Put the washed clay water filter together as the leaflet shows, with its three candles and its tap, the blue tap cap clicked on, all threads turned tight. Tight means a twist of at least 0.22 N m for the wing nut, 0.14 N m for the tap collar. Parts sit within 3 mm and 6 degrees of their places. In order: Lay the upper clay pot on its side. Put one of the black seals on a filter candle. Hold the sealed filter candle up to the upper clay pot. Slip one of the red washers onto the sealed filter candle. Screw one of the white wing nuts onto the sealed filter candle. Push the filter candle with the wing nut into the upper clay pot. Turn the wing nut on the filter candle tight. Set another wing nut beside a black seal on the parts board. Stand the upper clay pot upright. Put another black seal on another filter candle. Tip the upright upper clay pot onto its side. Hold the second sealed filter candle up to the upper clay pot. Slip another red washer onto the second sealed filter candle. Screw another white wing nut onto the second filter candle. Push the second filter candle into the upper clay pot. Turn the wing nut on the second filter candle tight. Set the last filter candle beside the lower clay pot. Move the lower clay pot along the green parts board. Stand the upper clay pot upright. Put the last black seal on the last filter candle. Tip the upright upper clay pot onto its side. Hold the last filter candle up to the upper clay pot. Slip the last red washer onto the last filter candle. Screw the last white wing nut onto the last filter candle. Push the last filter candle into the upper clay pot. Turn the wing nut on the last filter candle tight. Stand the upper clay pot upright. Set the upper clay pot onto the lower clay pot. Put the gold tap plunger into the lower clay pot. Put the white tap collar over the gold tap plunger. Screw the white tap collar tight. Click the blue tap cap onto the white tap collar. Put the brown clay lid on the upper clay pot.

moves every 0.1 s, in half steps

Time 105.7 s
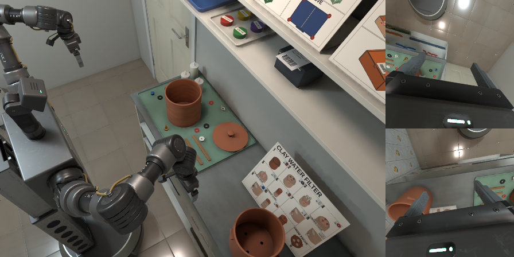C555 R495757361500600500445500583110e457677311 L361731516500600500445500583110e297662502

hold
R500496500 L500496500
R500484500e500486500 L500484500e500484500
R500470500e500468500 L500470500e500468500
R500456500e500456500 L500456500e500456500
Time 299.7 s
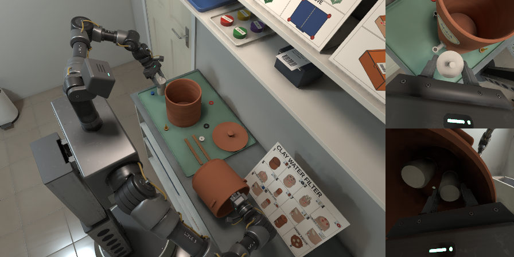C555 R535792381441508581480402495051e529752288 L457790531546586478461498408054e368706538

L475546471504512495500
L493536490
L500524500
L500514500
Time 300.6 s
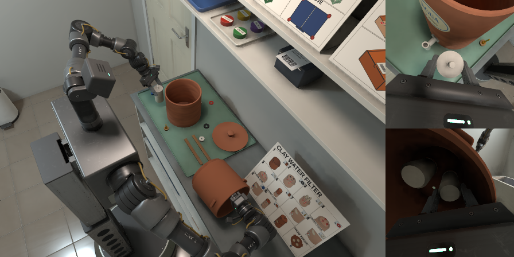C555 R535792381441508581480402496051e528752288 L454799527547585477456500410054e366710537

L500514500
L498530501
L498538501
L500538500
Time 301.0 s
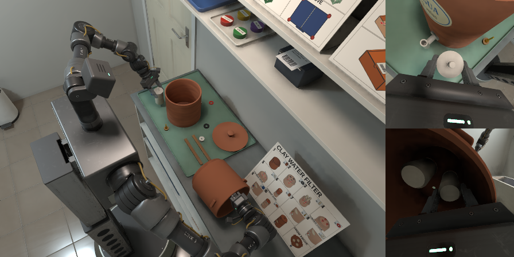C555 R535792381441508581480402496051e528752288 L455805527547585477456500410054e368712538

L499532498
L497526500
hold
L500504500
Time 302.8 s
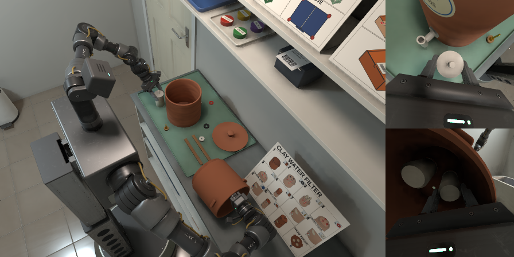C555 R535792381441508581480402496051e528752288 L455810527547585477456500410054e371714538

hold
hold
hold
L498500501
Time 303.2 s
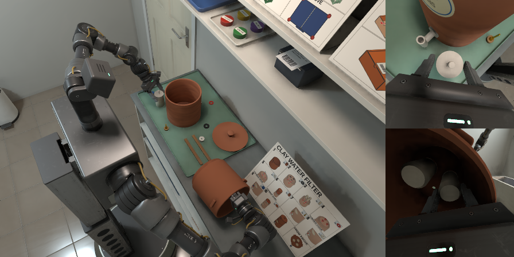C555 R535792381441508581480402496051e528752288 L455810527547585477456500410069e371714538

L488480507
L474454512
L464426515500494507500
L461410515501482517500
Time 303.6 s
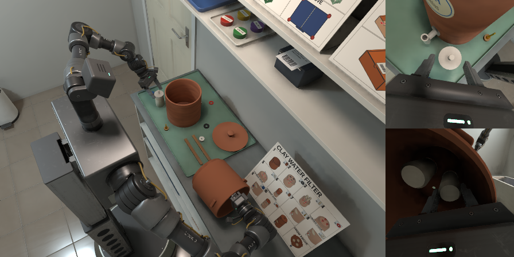C555 R536792381441508581480402496051e529752288 L450802529546586478458500409069e364712537

L476410505502466529500
L497426492504454538500
L510440487510444543500e585442515
L511452489515442542500
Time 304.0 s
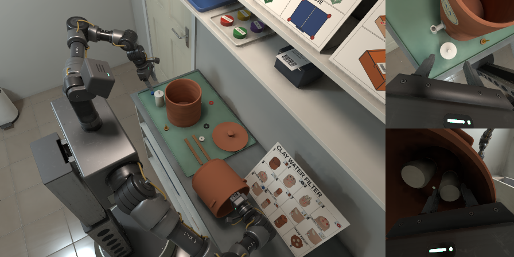C555 R535792381441508581480402495051e528752288 L448787528530595491486495401069e368704537

L510478493510456530500
L508514497
L504530499501494504500
L503528500501500502500
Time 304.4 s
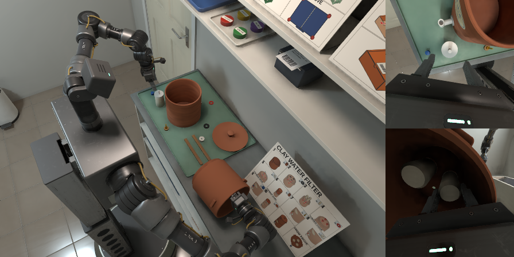C555 R535792381441508581480402496051e528752288 L449786528518598500506499400069e380699539

L503514500
hold
hold
hold
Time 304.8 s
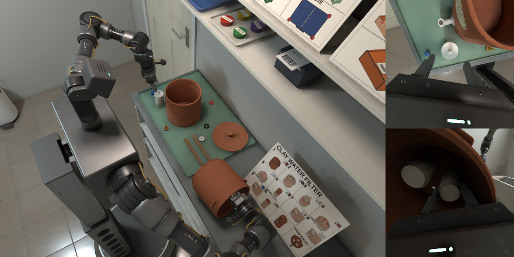C555 R536792381441508581480402496051e528752288 L450788528517598501506500400069e382700539

hold
hold
L507536500500500500503
L513572500
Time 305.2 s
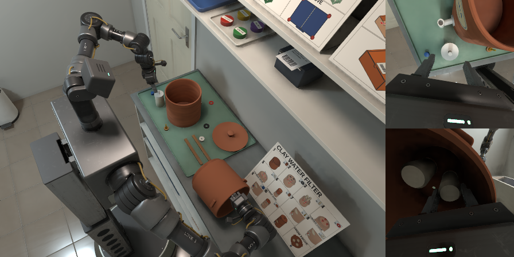C555 R535792381441508581480402495051e529752288 L450792528517598501506500400071e382701539

L513590500
L514582502e534532502
L510566500
L507552500
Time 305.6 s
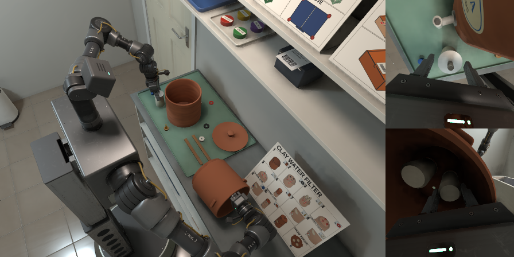C555 R536792381441508581480402496051e529752288 L453808528517599501506500400072e389708540

L504530499
hold
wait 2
L500500500500500500460
L500500500500500500460
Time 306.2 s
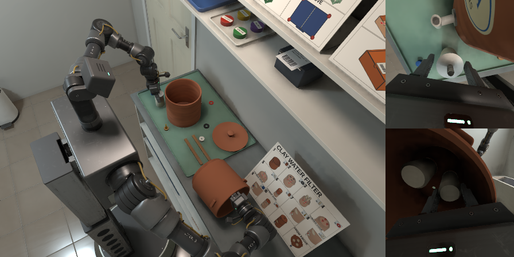C555 R535792381441508581480402496051e529752289 L453810528517598501506500400072e390710540

L499500498500500500460
L499498498500500500460
L500498500500500500460
L500500500500500500490
L500494500500500500490
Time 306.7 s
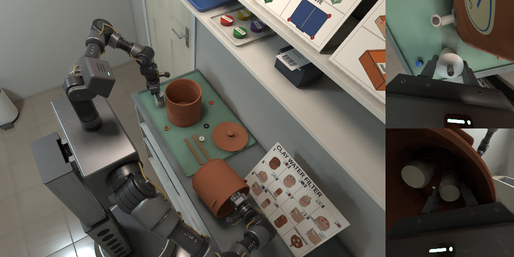C555 R535792381441508581480402496051e529752289 L453811528517598501506500400054e390710540

L500472500500500500490
L500448493500504500500
L498442461502518503500
L495448428504532505500
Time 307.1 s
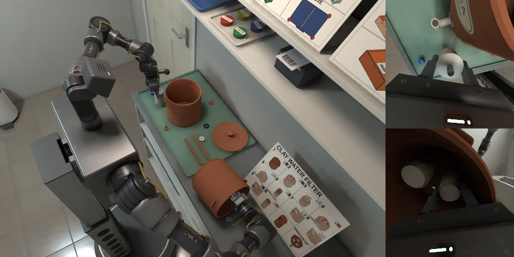C555 R535792381441508581480402496051e529752289 L453803525517599500501500400054e389706540

L502458405504532505500
L510464399500522503500e554472494
L518472408496506498500e554478491
L518482425495496496500e545486493
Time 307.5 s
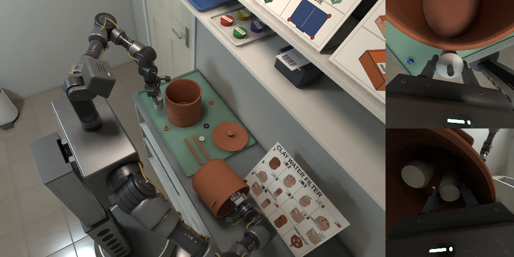C555 R535792381441508581480402496051e528752288 L455796509515599499486501401054e399701538

L513504457496494495500e529504495
L505522484
L500526497
L500516500
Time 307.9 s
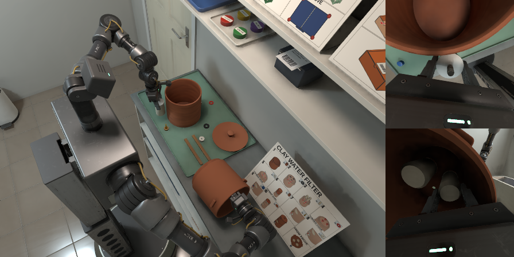C555 R535792381441508581480402496051e528752288 L457798501517598498489500401054e403703538

L500508500
hold
hold
hold
hold
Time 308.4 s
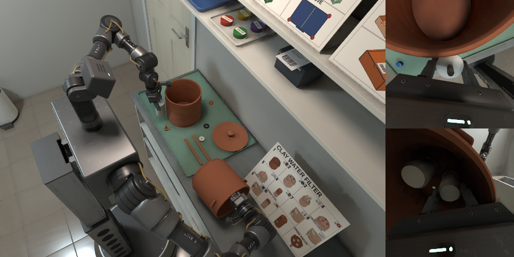C555 R535792381441508581480402496051e528752288 L457799501518598498489500401054e403704538

L500514500
L500530500
L497538500
L498536501
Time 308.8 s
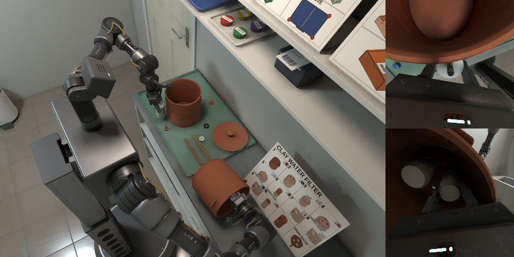C555 R535792381441508581480402496051e528752288 L457804501517598498489500401054e404707538

L498532501
L500526500
L499514498
L499504498
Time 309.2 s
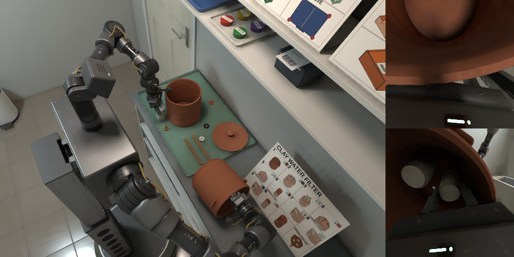C555 R535792381441508581480402496051e528752288 L457810501517598498489500401054e404711538

hold
hold
L500500500
L500504500
L500506500
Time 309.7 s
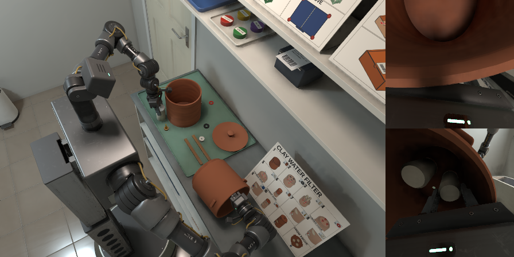C555 R535792381441508581480402496051e528752288 L457810501518598498489500401054e404712538

L500506500
L500498500
hold
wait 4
R500500500500500500510 L499500498500500500515
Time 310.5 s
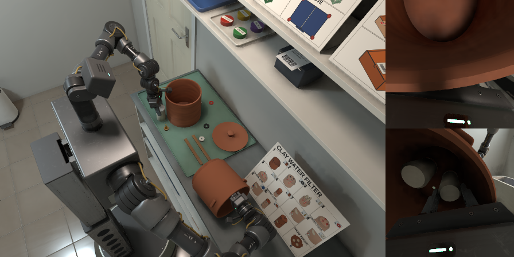C555 R535792381441508581480402496051e528752288 L457810501518598498489500401054e405712538

R500500500500500500507
hold
hold
R500500497 L498496501
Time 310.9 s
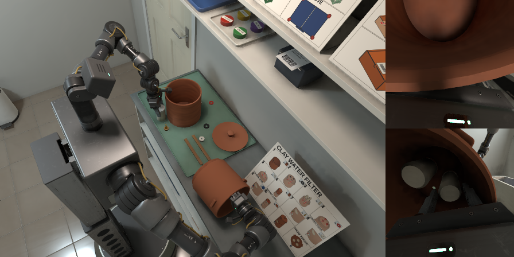C555 R536792381441508581480402496061e528752288 L457811501518598498489500401069e405712538

R513498480 L493464500
R530494457 L485420504
R544492439 L476404521
R546492432 L467416546
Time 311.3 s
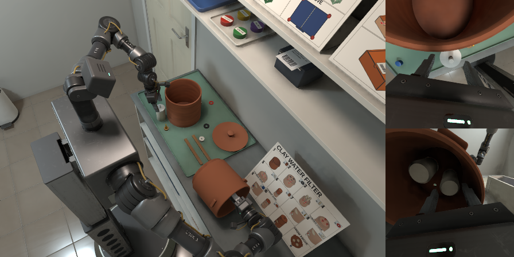C555 R541792374442508581480402495058e531748288 L454798503518598498489500401069e399705539

R542494437 L459440572
R537492449 L457458589e406482499
R529468455498498494500 L466478571
R520436454495496486500
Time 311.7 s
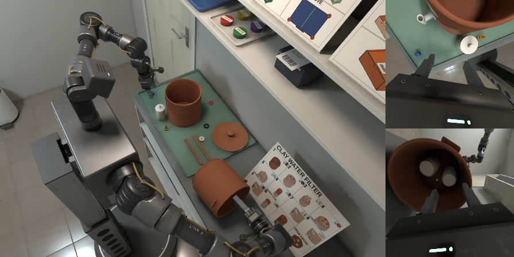C555 R549789362442509581479402496058e537737291 L447789517518598498489500401069e381700539

R503408458493494480500
R487394467490492477500 L500498497
R467390480490492477500
R450398493493494480500
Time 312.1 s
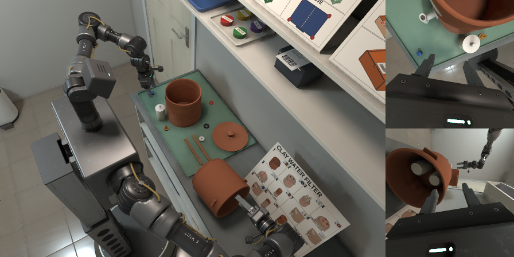C555 R547769355441523577465406500058e531724277 L446789518517598498489500401069e380701539

R434420506496496488500
R424440516499498498500
R426462522505502509500
R433476524508504517500
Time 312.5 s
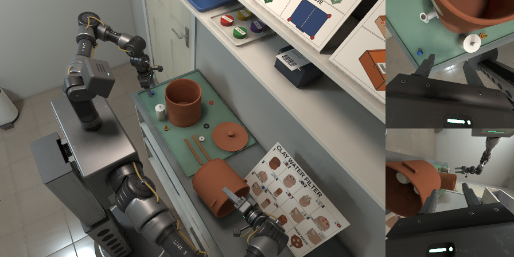C555 R533756358441526576461408502058e520718264 L446789518518598498489500401069e380701539

R437482526510506523500
R438480530511508527500
R440476531510508523500
R448472525508506517500
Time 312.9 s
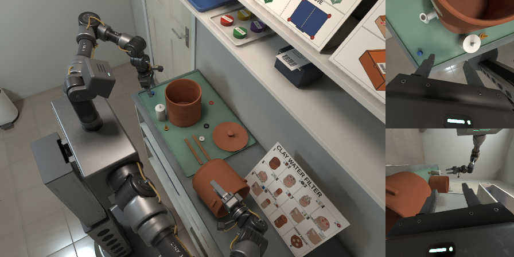C555 R520752363441513580476403498058e515714260 L446789518518598498489500401069e380700539

R467480516506502511500
hold
hold
R503500500
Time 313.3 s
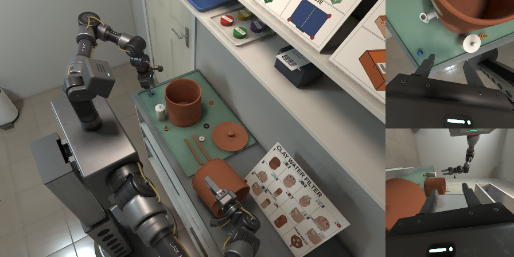C555 R516749365441508580480402495058e514714259 L446789518518598498489500401069e380700539

hold
B500500502
B500500511
B500500525
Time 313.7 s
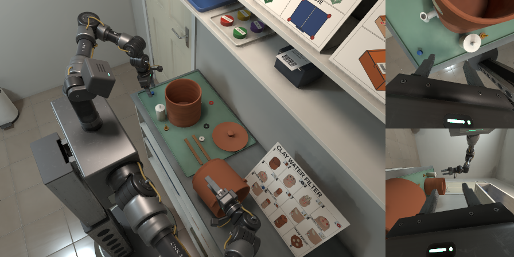C555 R516749366440508580481402495058e515714260 L445789518518598498490500401069e378700539

R500500503 L498500501 B500500540
B500500552
L497502502 B500500562
L497500502 B500500569
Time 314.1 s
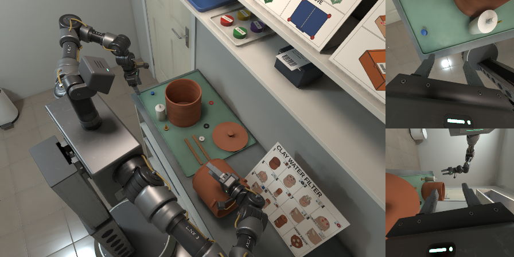C555 R517749382429508570482402492058e531714277 L424789522518598501504500400069e355701533

R498500501 L497500500 B500500573
B500500574
L499500498 B500500572
B500500566
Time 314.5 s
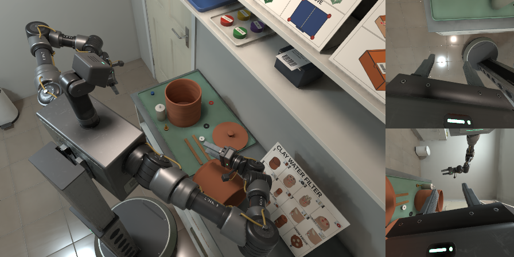C555 R514749407416508553484402488058e551714307 L392789522517598504526500403069e323701517

B500500559
B500500549
B500500535
L504498499 B500500522
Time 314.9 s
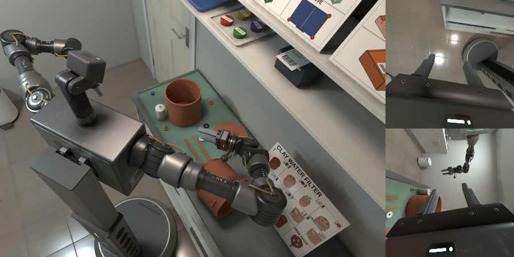C555 R509749422409508540485402486058e561714329 L371789519517598507540500408069e303701503

R503500498
R504500495 L506500501
R502500496 L503500500
hold
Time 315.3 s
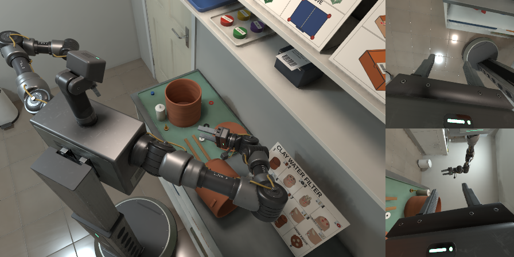C555 R509749423408508539486402486058e561714331 L370789518516598507542500409069e302701502

hold
R475498520509502488470 L530494502500500497460
R450500541519502475500 L564488504504498495460
R426506562531502458500 L599482507504498492460
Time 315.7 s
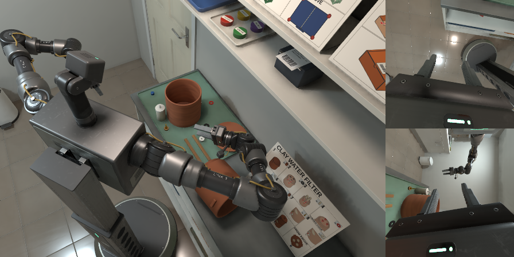C555 R503749427409513540478405480048e562715333 L375787519518598508542500409055e307700505

R418514573540500447500 L617480508505498491473
R413522577545498440500 L629476510506498488500e600476542
R417528576546494435500 L630472508506496488500e604476536
R423536574543492431500 L629468507506496488500e606476530
